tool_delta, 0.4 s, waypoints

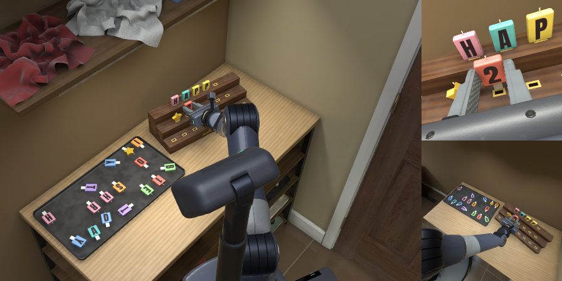R -32 1330 1362, -57 34 74, 79 -1 62, 31. Base. Camera 1461, 3 74 67, 100 -4 0

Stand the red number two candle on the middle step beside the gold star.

R500499502499500502496
